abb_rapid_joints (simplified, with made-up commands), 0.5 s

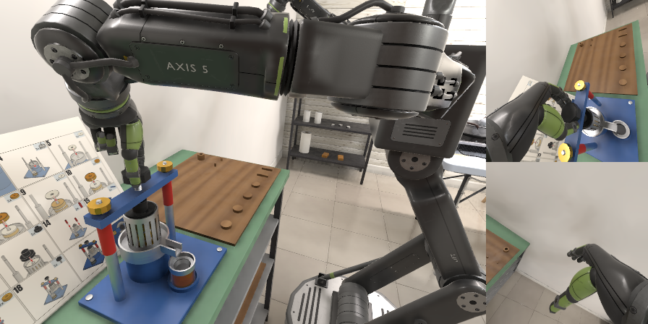R joints 119 44 -86 87 -96 89 -137, 548 -220 415, 0 0 -100, 100 0 0, 96, tips 15 -12 123, 21 106 124, 4 106 125, -13 107 122, -28 104 102. L joints 112 70 -112 55 131 -79 -70, 494 525 222, 0 0 -100, -64 77 0, 38, tips 19 -20 124, 23 -74 125, 5 -72 125, -11 -43 56, -22 -41 51. Torso joints 454. Base. Camera 193 816 416, 32 -85 -41, -93 -37 4
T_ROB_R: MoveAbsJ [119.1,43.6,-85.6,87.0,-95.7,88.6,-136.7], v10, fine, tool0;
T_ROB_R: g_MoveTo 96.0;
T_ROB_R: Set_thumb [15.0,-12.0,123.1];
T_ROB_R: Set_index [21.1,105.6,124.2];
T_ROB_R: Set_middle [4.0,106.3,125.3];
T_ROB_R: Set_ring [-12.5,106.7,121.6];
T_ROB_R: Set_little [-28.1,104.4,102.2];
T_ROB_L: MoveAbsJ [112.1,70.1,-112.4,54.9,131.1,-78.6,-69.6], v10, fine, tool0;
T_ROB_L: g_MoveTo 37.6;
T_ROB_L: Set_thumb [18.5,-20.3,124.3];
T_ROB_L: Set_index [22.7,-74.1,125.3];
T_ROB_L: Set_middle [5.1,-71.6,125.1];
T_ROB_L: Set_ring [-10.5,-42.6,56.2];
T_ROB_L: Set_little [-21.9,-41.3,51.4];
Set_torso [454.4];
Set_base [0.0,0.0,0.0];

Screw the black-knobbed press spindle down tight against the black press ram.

T_ROB_L: MoveAbsJ [112.1,70.1,-112.4,54.9,131.2,-79.2,-69.9], v10, fine, tool0;
T_ROB_L: g_MoveTo 42.4;
T_ROB_L: Set_thumb [18.2,-16.8,124.3];
T_ROB_L: Set_index [23.0,-77.5,125.3];
T_ROB_L: Set_middle [5.2,-75.1,125.3];
T_ROB_L: Set_ring [-10.7,-42.9,56.0];
T_ROB_L: Set_little [-21.4,-41.3,51.4];
